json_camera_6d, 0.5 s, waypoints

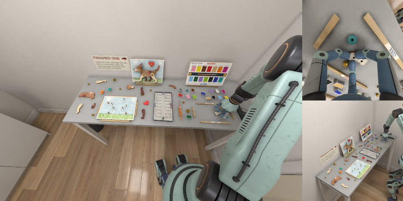R 499 90 746, 0 58 81, -98 17 -12, 15, tips 0 -16 132, 14 7 133, -14 7 133. Base. Camera 665, 0 -58 -81
{"arm": {"position": [0.499, 0.090, 0.746], "rotation": [0.211, 0.796, -0.567, -0.977, 0.171, -0.124], "gripper": 0.015, "thumb": [0.000, -0.016, 0.132], "index": [0.014, 0.007, 0.133], "middle": [-0.014, 0.007, 0.133]}, "base": [0.000, 0.000, 0.000]}

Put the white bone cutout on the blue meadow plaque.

{"arm": {"position": [0.490, 0.061, 0.704], "rotation": [0.221, 0.794, -0.566, -0.975, 0.179, -0.128], "gripper": 0.000, "thumb": [0.000, -0.014, 0.132], "index": [0.009, 0.005, 0.131], "middle": [-0.010, 0.006, 0.130]}, "base": [0.000, 0.000, 0.000]}
